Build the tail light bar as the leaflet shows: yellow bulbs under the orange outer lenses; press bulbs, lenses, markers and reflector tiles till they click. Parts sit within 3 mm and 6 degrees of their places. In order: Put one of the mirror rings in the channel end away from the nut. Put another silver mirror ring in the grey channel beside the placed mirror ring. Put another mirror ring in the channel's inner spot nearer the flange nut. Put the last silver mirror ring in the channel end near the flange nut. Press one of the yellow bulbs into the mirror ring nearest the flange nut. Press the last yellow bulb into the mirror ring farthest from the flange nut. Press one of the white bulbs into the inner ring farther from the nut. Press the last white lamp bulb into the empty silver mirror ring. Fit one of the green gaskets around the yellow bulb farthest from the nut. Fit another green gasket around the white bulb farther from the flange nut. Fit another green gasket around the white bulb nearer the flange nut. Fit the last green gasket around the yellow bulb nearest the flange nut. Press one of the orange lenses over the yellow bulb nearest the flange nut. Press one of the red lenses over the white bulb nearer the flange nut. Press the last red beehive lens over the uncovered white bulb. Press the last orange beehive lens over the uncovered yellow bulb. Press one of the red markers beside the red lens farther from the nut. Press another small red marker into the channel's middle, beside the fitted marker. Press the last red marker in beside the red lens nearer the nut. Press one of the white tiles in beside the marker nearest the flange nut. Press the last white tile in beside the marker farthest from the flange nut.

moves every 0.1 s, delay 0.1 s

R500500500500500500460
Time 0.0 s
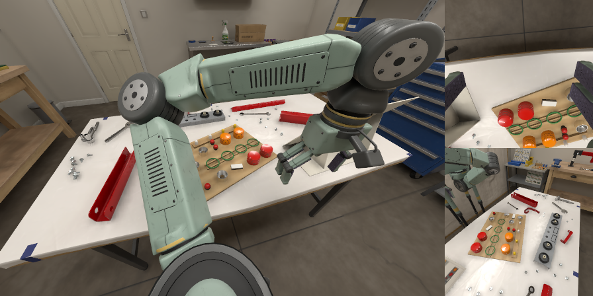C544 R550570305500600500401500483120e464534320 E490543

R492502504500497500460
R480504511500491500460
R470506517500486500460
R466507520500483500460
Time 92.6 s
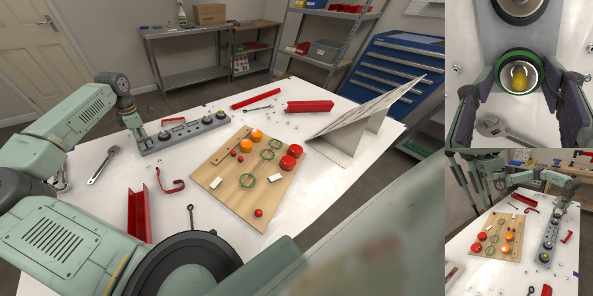C548 R414611365500600500553500415058e406560276 E471548

R500504500
R500504500
R500503500
R500502500
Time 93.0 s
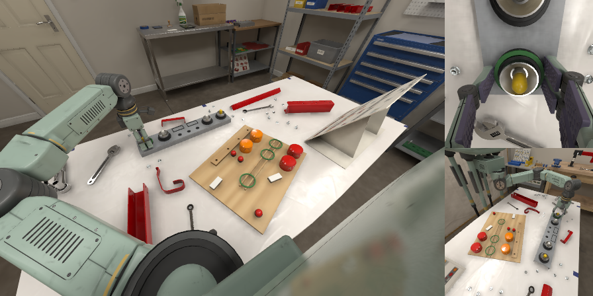C548 R414612365500600500553500415058e406561276 E471548

hold
hold
R500502500500500500514
hold
hold
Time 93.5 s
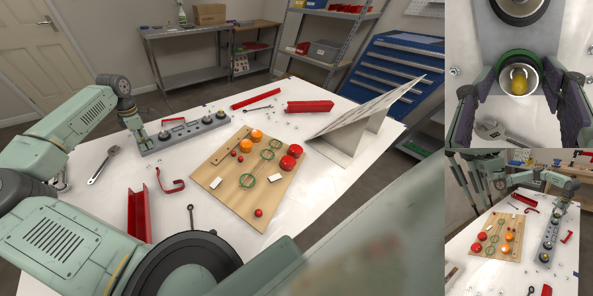C548 R414613365500600500553500415063e406561276 E471548

hold
hold
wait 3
R500488500
R501476500
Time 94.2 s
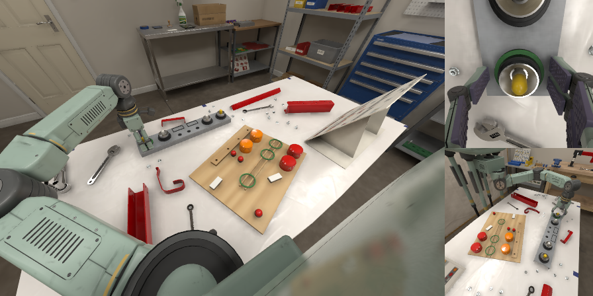C548 R414613365500600500553500415072e406561276 E471548

R507468497
R516469493
R530480488
R542493483
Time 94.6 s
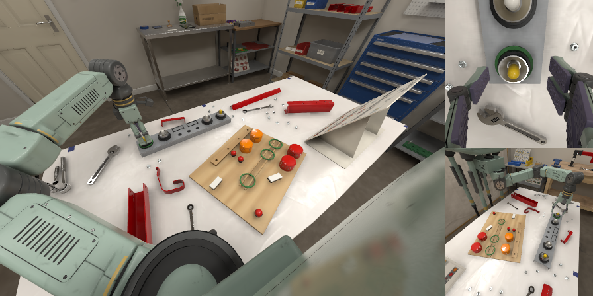C548 R417601364500600500553501415072e407555275 E471548

R547499480
R547500480
R547500481
R549500480
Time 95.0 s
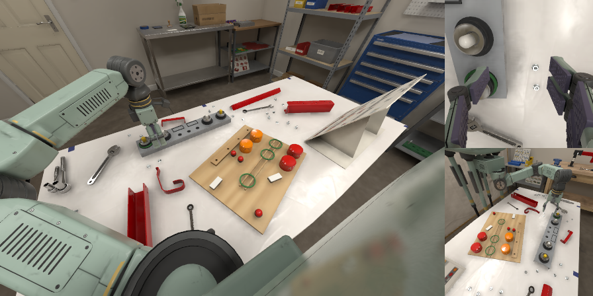C548 R436599356499600501553501415072e407552271 E471548

R548500480
R548500480
R549500480
R550500480
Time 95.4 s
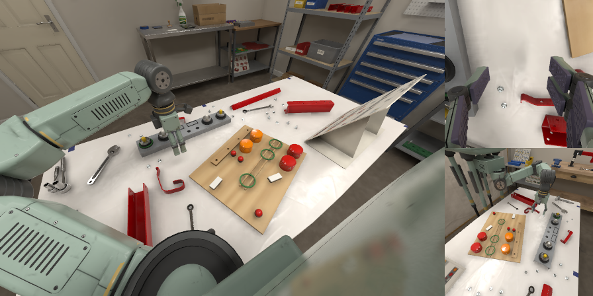C548 R457599347499600501553501415072e408549272 E471548

R547500481
R547500481
R547500481
R548500481e513494524
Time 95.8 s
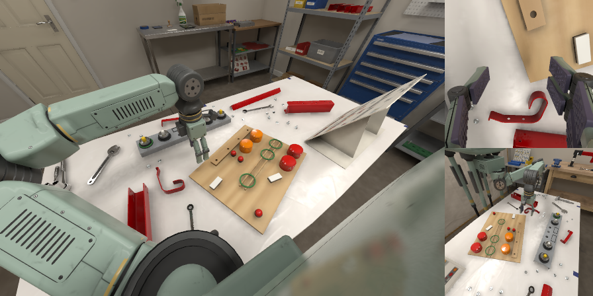C548 R479599339499600500553501415072e412545278 E471548

R548500480e514506532
R548500481e517505534
R548500481e523494532
R547500481e525496533
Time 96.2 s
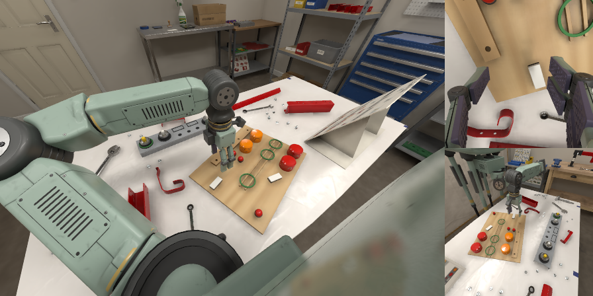C548 R500599330500600500553501415072e419544291 E471548

R542502482e525507535
R534505486e522505528
R524509491
R516511494
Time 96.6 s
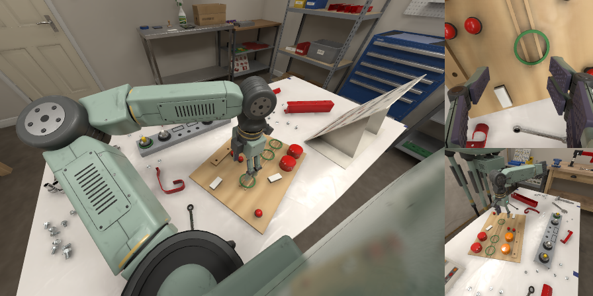C548 R518600322499600500553500415072e430543305 E471548

R507507497
hold
hold
hold
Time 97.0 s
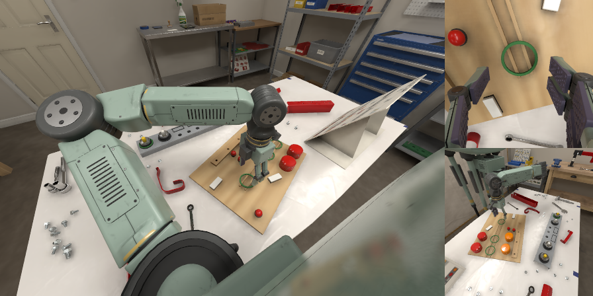C548 R522603321500600500553500415072e433543308 E471548

hold
R500512500
R500523500
R500527500
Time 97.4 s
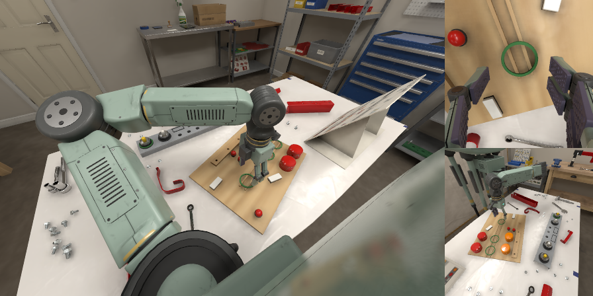C548 R522605321500600500553500415072e432544308 E471548

R500524500
R500519499
R500513500
R500506500
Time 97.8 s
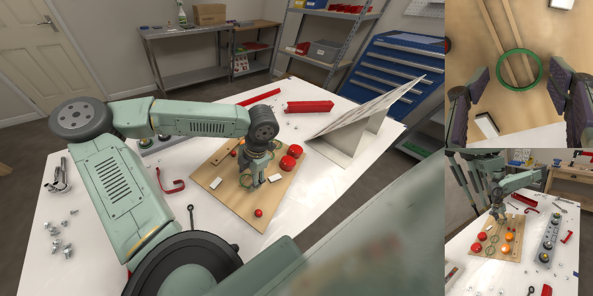C548 R522616321500600500553500415072e433548310 E471548

R500502500
hold
hold
R500500500500500500484
hold
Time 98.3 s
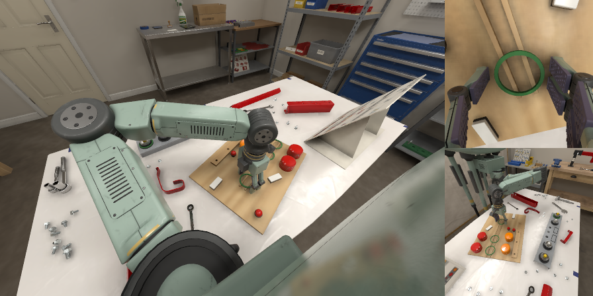C548 R522618321500600500553500415072e432549310 E471548

hold
hold
hold
hold
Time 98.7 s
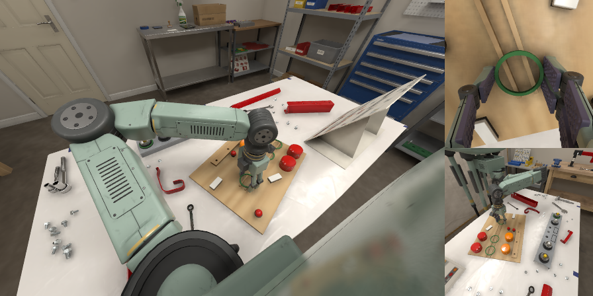C548 R522618321500600500553500415057e432549310 E471548

R500498500
R500488500
R498475501
R493464505
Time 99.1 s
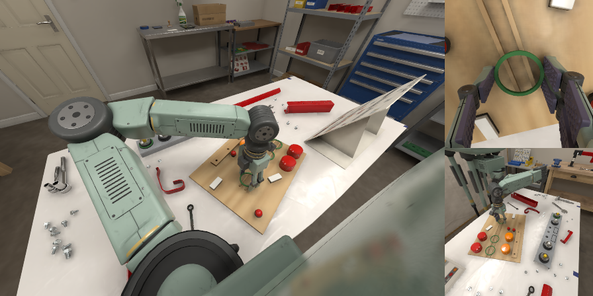C548 R522614321500600500553500415058e432548310 E471548

R486460509
R473471517
R461486524e475511478
R455496527
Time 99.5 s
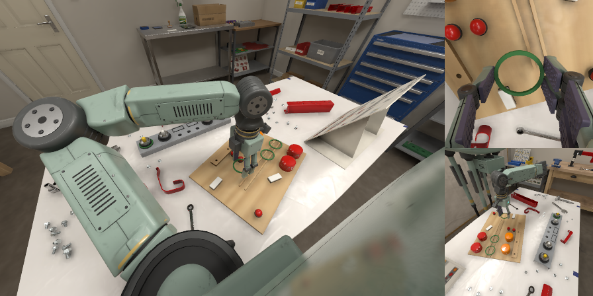C548 R513600327500600500553500415058e427544303 E471548

R453500529
R453501529
R453501529
R454501528
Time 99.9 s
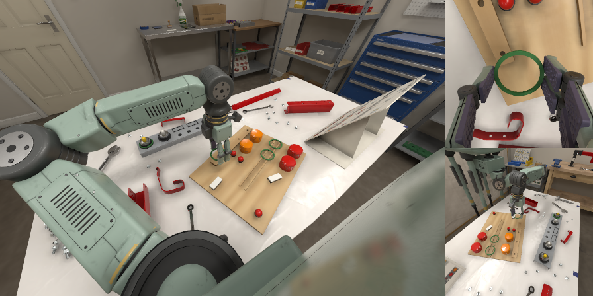C548 R493599339501600500553499415058e417551293 E471548

R453501529
R453500529
R454501529e495498489
R455501528e498490490
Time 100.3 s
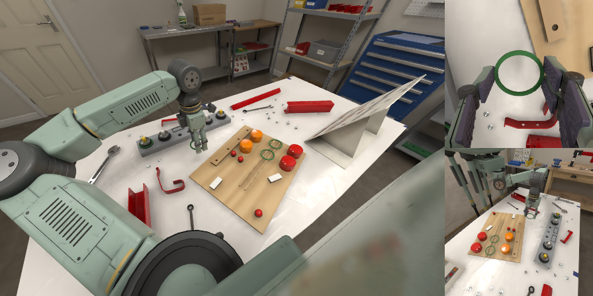C548 R473599351501600500553499415058e412555286 E471548

R453500528e499494494
R453500529
R454501529
R453501529
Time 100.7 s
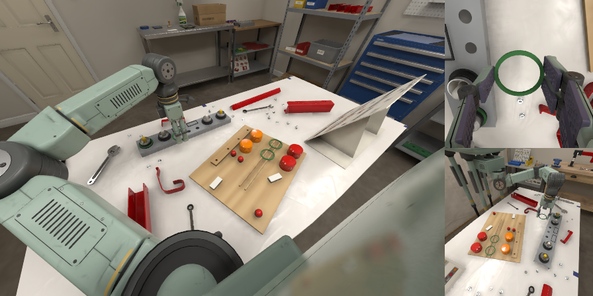C548 R452599364501600500553499415058e412553284 E471548

R455502528
R461507525
R470512519
R482517512
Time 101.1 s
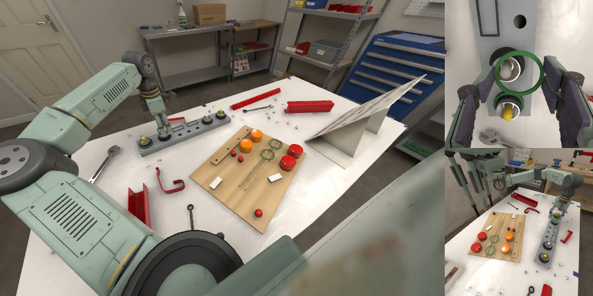C548 R434601375501600500553499415058e413555288 E471548

R494519504
R500512500
R501504500
R501500500500500500500
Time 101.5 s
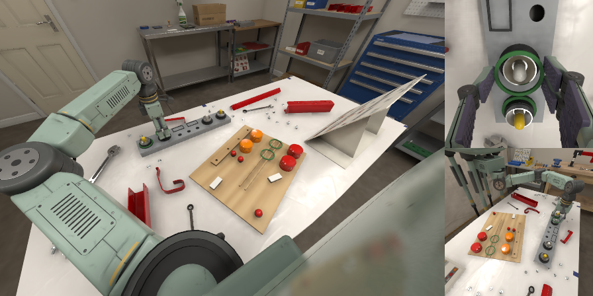C548 R431607376500600500553500415058e413559289 E471548

R500500500
R500501500
R500505500
R500509500
R500508500
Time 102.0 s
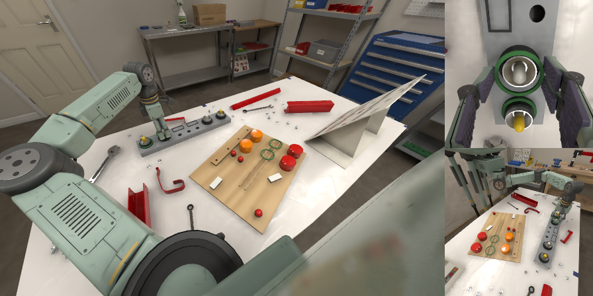C548 R431608377500600500553500415058e413559289 E471548

R500505500
R500504500
R500505500
R500504500
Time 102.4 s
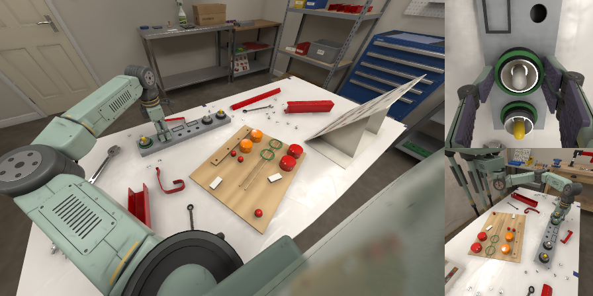C548 R431611376500600500553500415058e412560289 E471548

hold
hold
R500502500
R500504500
R500504500
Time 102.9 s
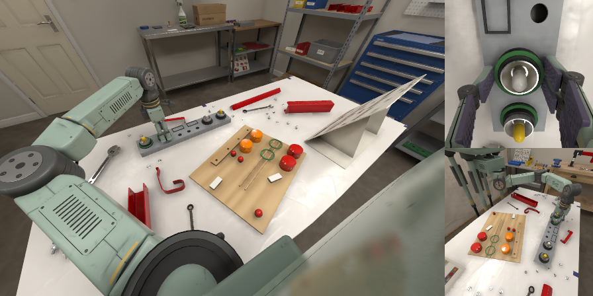C548 R431612376500600500553500415058e412561289 E471548

R500503500
hold
hold
R500502500500500500514
hold
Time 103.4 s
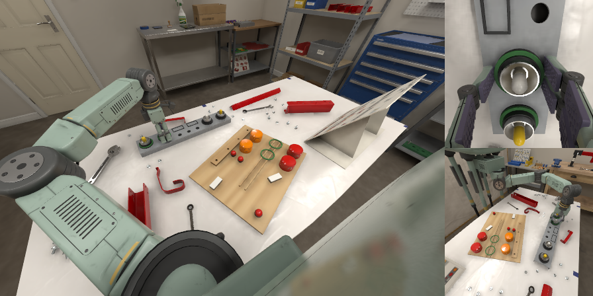C548 R431613377500600500553500415058e412561289 E471548

hold
hold
hold
hold
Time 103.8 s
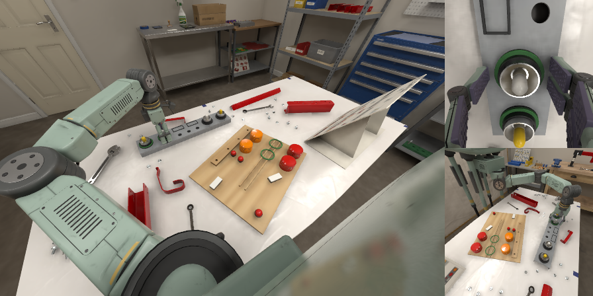C548 R431613376500600500553500415072e412562289 E471548

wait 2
R500488500
R502476500
R508469498
R517469496
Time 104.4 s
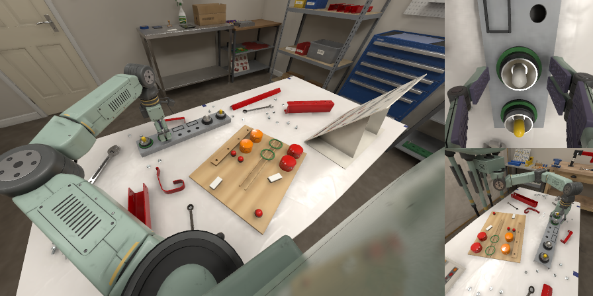C548 R432608376500600500553500415072e413559289 E471548

R532480494500499500500
R545493491500498500500
R551499489499498500500
R550499489499498500500
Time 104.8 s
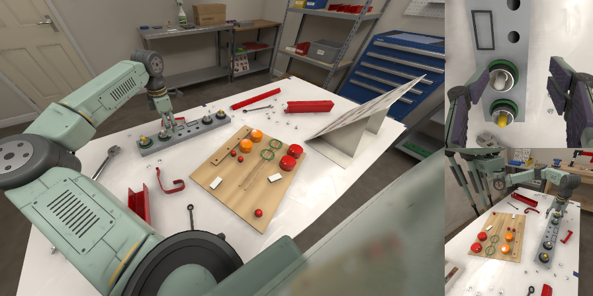C548 R445599374500600501554501416072e414554290 E471548

R552500490500498500500
R551500490500498499500
R550500489500498499500
R549500489500498500500
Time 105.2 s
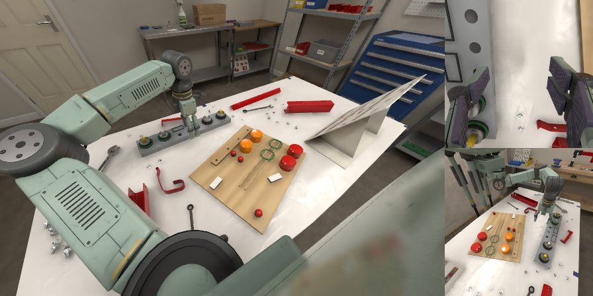C548 R468599369500600500557500418072e418551294 E471548

R550500490500498500500
R552500490499498499500
R552500489499498499500
R549500489500498499500
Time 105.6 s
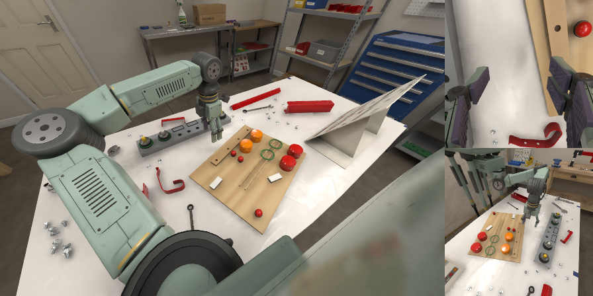C548 R490599364499600500560500420072e425548302 E471548

R551500489500498499500e524497522
R550500490500498500500e527497523
R550500490500498500500
R551500489500498499500
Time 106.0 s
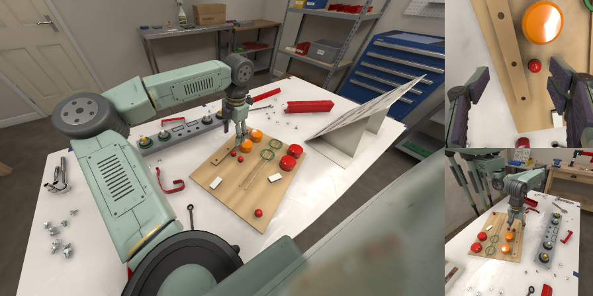C548 R512599360499600500562500422072e436546312 E471548

R550500489500498499500
R549500490500498500500
R543502492
R536504493500499499500
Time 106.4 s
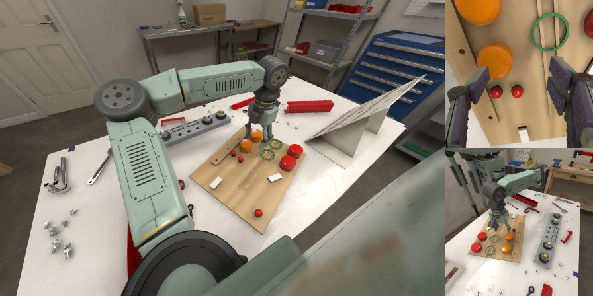C548 R534599355499600500565500424072e451543321 E471548

R526509494
R515511497
R508508498
R502503500500499500500
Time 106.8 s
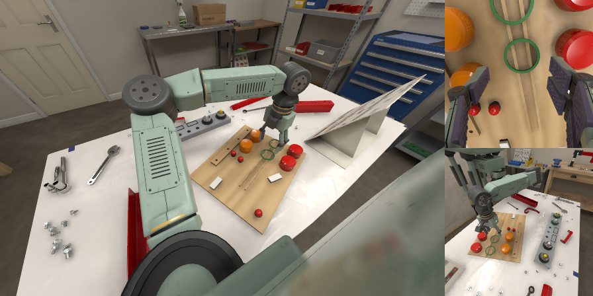C548 R546603353500600500565500424072e460544325 E471548

R500500500
hold
hold
hold
R500511499500498500494
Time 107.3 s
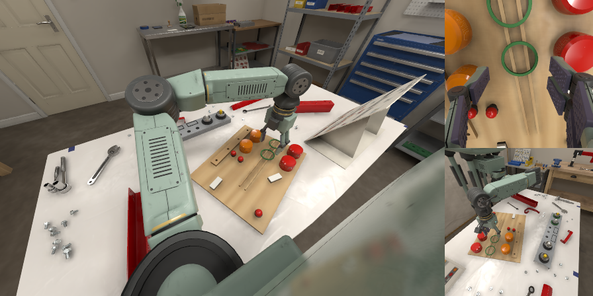C548 R547603352500600500566500425072e461544325 E471548

R500522499500496500500
R500527499500496500500
R500525499
R500518500
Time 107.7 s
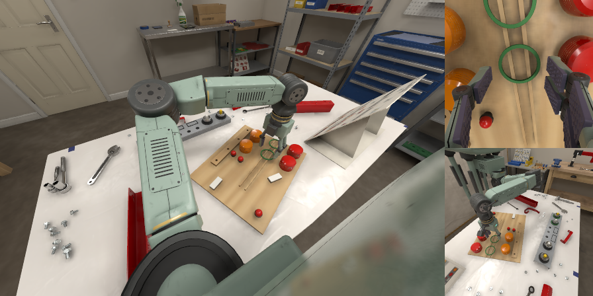C548 R547611352500600500569500428066e460547326 E471548

R500513500
R500507500
R500502500
hold
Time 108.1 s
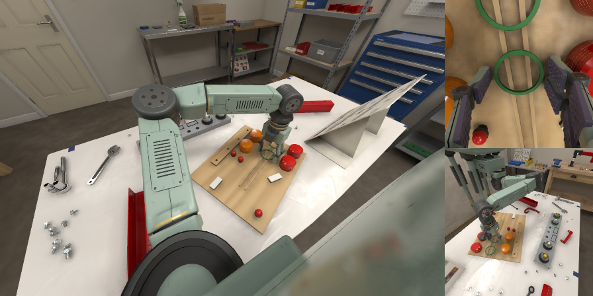C548 R547617352500600500570500428066e460550327 E471548

hold
R500500500500500500490
hold
hold
hold
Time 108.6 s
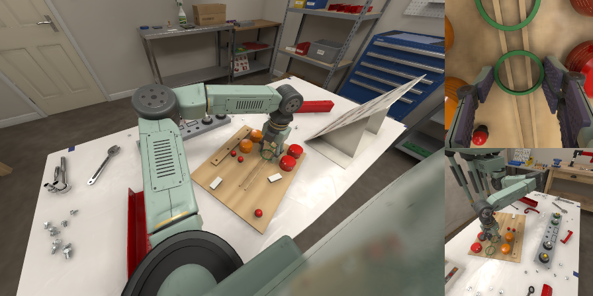C548 R547617352500600500570500428058e460550327 E471548

R500494500
R500483500
R498472502
R494462505500501500500
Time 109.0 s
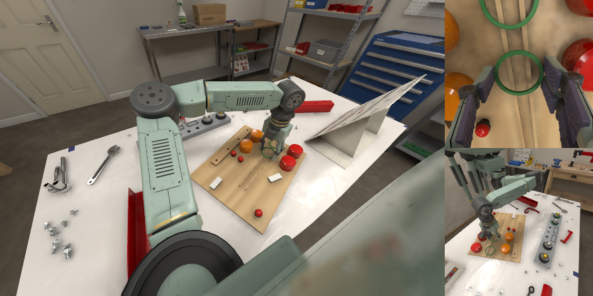C548 R547612352500600500569500428058e460548327 E471548

R484465513500502500500
R472477522500502500500
R464490528500503500500
R461497532500503500500
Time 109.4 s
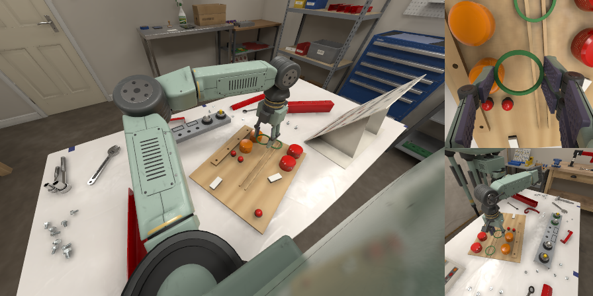C548 R538600359500600500567500426058e456543323 E471548

R460499532500503500500
R460500532500504500500
R461501532500504500500
R459501532500504501500
